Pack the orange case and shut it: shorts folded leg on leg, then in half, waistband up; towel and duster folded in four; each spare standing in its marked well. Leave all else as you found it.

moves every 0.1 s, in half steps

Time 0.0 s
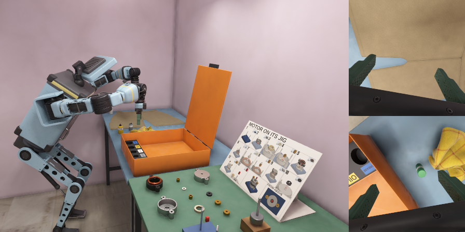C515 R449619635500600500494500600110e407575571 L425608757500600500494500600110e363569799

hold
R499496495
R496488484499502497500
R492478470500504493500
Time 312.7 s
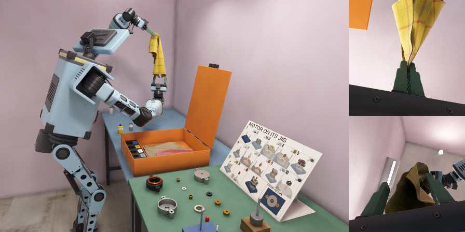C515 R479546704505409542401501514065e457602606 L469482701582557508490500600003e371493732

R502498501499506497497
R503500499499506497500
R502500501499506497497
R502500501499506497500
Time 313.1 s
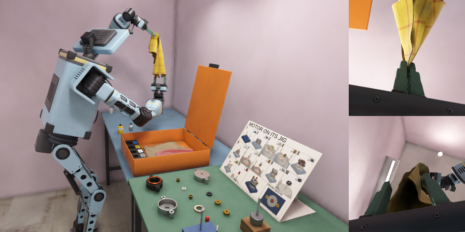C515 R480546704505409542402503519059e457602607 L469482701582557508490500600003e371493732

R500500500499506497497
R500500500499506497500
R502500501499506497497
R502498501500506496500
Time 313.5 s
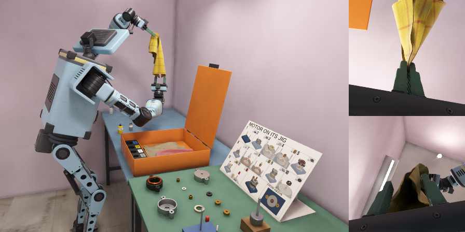C515 R480546704505409542403505523053e457602607 L469482701582557508490500600003e371493732

R500498500502506497500
R500500500501506498500
R500502500499506497481
hold
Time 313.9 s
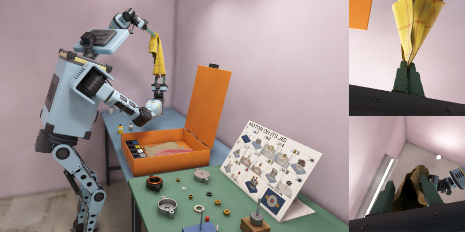C515 R480546704505409542404507527039e457602607 L469482701582557508490500600003e371493732

hold
R500500500500500500483
hold
hold
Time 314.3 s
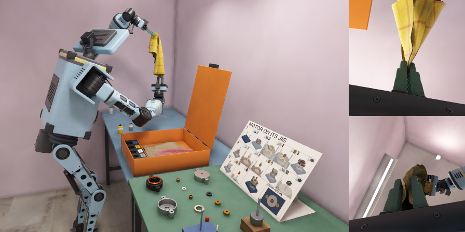C515 R480546704505409542404508528017e457602607 L469482701582557508490500600003e371493732

hold
R500500500500500500492
R500500500500500500492
R500500500500500500495
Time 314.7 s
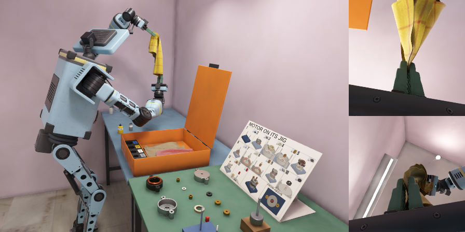C515 R480546704505409542404508528007e457602607 L469482701582557508490500600003e371493732

hold
hold
hold
hold
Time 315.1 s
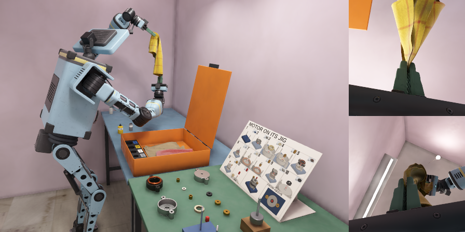C515 R480546704505409542404508528003e457602607 L469482701582557508490500600003e371493732

hold
hold
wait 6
R501500498496500502500 L498502508500502500500
R503500495491498504500 L495506518500504500500
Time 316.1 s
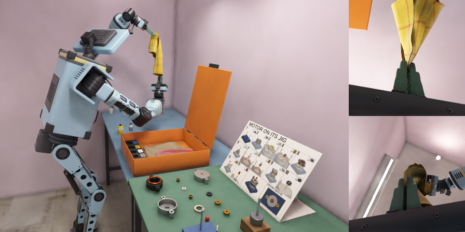C515 R480546704505410543404507528003e457602607 L469482701582557508491500600003e371493732

R503500490484498504500 L492512530500508500500
R502500488478498506500 L489516540500510500500
R503500486474496508500 L487522548499512502500
R504498484472494509500 L485524554499514502500
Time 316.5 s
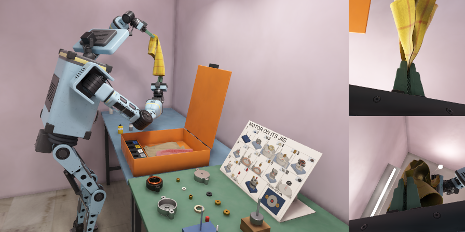C515 R481546702508417556403507524003e459604597 L466485710582557502498500600003e367498740

R504500484469494510500 L485528554500516500500e474532545
R503500483469496510500 L486528552500516500500
R502498485470496508500 L487530548500514500500
R503500486470494508500 L489534544499514502500
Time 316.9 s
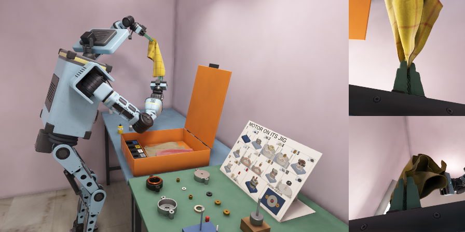C515 R481545698511433573402505520003e461605586 L463491721582557493509500600003e362506749

R503500486471494511500 L489534540499514502500
R502500485471496511500 L490534533500514500500
R499500486469496510500 L490534529500514500500
R501500487469494510500e487516499 L491536527500514500500
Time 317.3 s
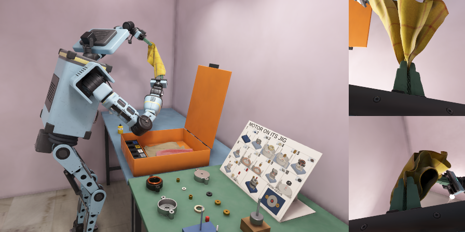C515 R482545695513452587401502515003e459607581 L461499728580558484519500598003e359514755

R501500487470494508500 L494538522500514500500
R501500487470494504500 L497540517500516500500
R502500485469494501500 L497542514498516499500e486528517
R502498485468492500500 L496546511498516499500
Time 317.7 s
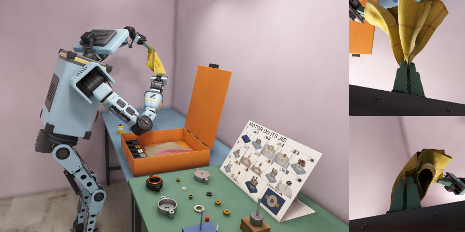C515 R482545692510473596401501510003e461605579 L460508732578557475530500595003e356521759

R499498486467492502500 L495548513499514497500
R499498486468492503500 L495550513499514497500
R500498484469492501500 L496554511498516499500
R498496483468492500500 L497556510498516499500
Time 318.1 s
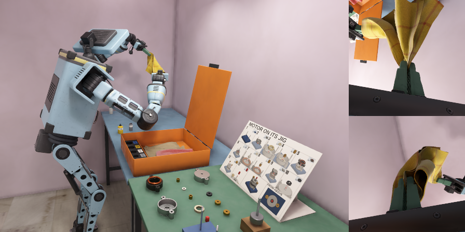C515 R482545689504497600400502504003e469594574 L458519735576556466540500591003e353529763

R498498483468492500500 L497556510498516499500
R499498486469492501500 L495556509498516499500
R499496486469494501500 L496556507499514497500e488532509
R499496486468494500500 L499556506499514497500e489530507
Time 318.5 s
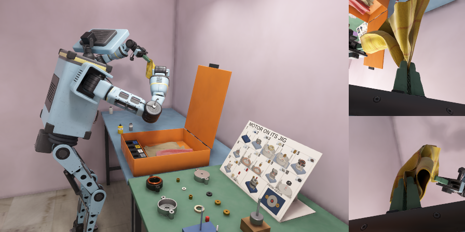C515 R481545686499520598400502499003e475583572 L458531737572555458550500586003e351537766

R498498487468492500500 L497556505498516499500e494530506
R497500489469492501500 L498558503500516500500
R496498491469492501500 L501554503500514500500
R498496492468492500500 L500550500499514497500
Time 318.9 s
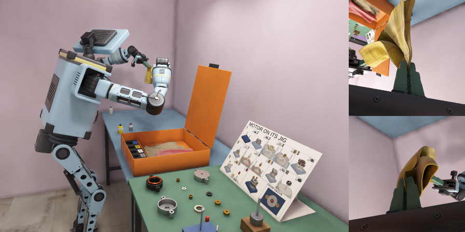C515 R481544683494542591400501492003e478572575 L457543737567554449560500580003e350544767

R497498494467494497500 L499550497499514497500
R496498495468494496500 L500548496498512499500
R499498495468494496500 L502548492498512499500
R499500495469494494500 L504548489498512499500
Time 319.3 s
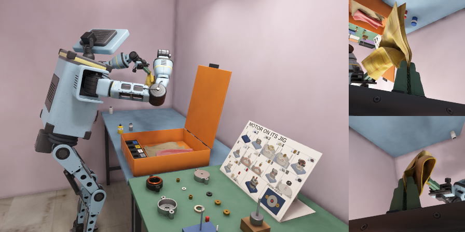C515 R480544682491563577401501487003e480560581 L457553736563552443567500574003e351551767

R499498495469496494500 L505548487498512499500e505520499
R496498495469496494500 L506546485498512499500
R496496495469494494500 L506546481498512499500
R498498496469494494500 L508548477498512499500
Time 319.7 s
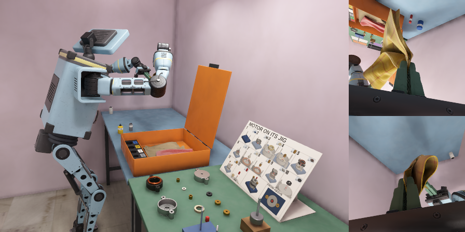C515 R479544681492579561401503483003e480550589 L459564733558551436574500568003e353556766

R498498496468496496500 L509546475497510498500
R498498496469496494500 L510546471498510499500
R497496498469494494500e486446533 L509544468498512499500
R498496499469494494500e483438534 L511544469498512499500
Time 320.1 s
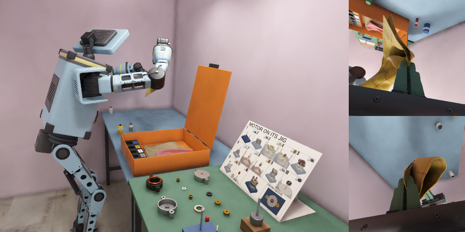C515 R479543680493591540402502479003e478540597 L461573727553550431579501561003e357561765

R497496501469494494500e479438532 L513544466499512497500
R497498501469496494500e477444533 L513546466499510497500
R497494501473496494500e476446534 L512538467498510499500
R497496501477496496500e476454530 L510532471498508499500
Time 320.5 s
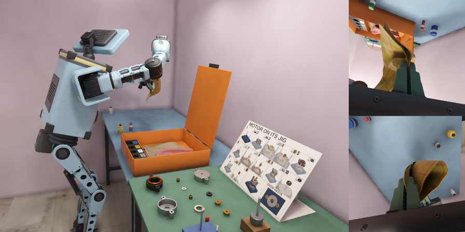C515 R478543680497598519403501475003e473528604 L463583720548548426584500555003e362567762

R497498501481496496500 L509524475498506499500
R499498502488498498500e484474516 L507518483500504500500
L502510492500504500500
R500498500498500499500
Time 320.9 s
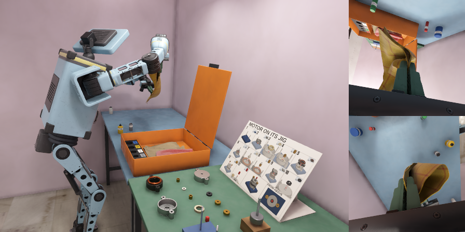C515 R478542681498600509404501473003e469522607 L465587716545547424586500551003e364569761

hold
hold
hold
hold
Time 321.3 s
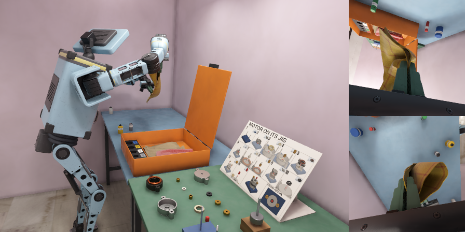C515 R478542681498600508404501473003e469522608 L465587716545547424586500551003e364569761

hold
hold
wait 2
L503504495500500500524
L502508492500500500540
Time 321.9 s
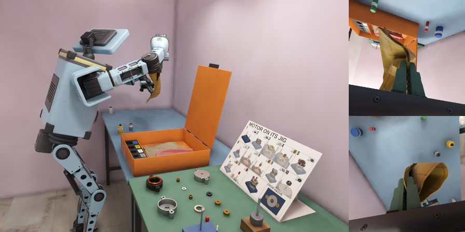C515 R478542681498600508404501473003e469522608 L465587716545547424586500551011e364569760

hold
L499498502500500500524
L494490510500502500500
L489482519500502500505
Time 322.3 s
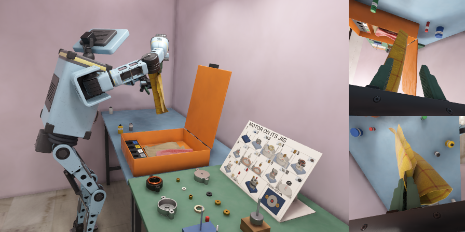C515 R478542681498600508404501473003e469522608 L465587716545547424586500551049e364569760

L489476524500502500500
L489472524500504500506e494480506
L489470519
L490470513500502500500
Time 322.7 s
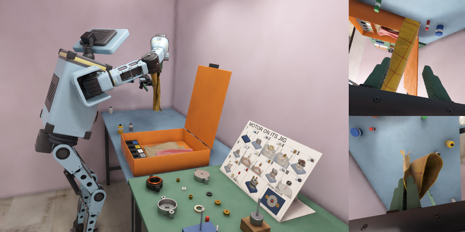C515 R478542681498600508404501473003e469522608 L462581721543547423587500549061e363566762

L493474505500502500500
L496472500502502501500
L495472497502504501500
L495472497
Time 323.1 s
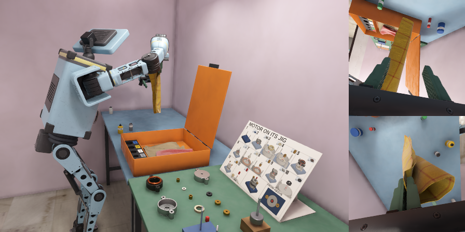C515 R478542681498600508404501473003e469522608 L461575721541548423588500547061e363563762

L497472498502502501500
L495472497502502501500
L495472497
L494470499502502501500
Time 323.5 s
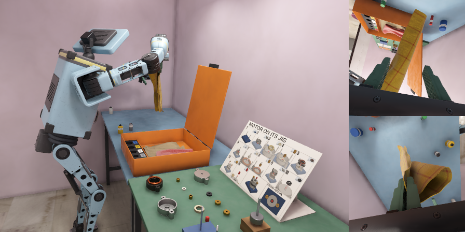C515 R478542681498600508404501473003e469522608 L460569721540549423589500546061e363560762

L494468499502504501500
L495468497e502478501
L495470497500502500500
L494474499502502501500
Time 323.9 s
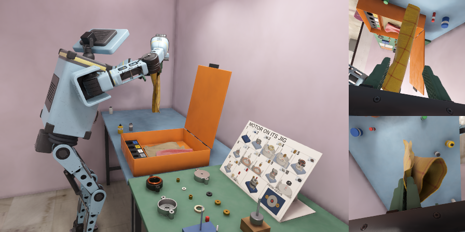C515 R478542681498600508404501473003e469522608 L459562720539550422590500544061e364556763

L497482498
L498488499
L500494500
hold
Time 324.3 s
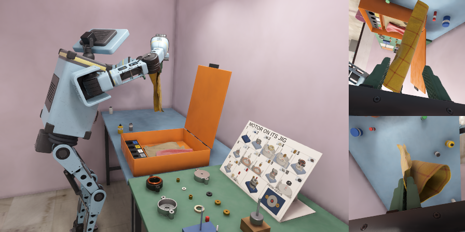C515 R478542681498600508404501473003e469522608 L458559720538550422590500544061e364555762

hold
hold
hold
hold
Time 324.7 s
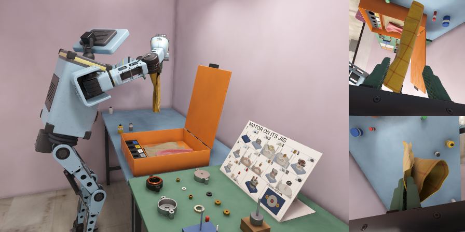C515 R478542681498600508404501473003e469522608 L458559720538550422590500544061e364555762

hold
hold
hold
hold
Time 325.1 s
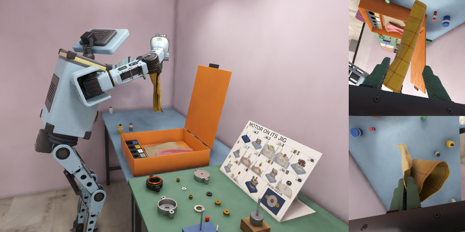C515 R478542681498600508404501473003e469522608 L458559720538550422590500544061e364555762

hold
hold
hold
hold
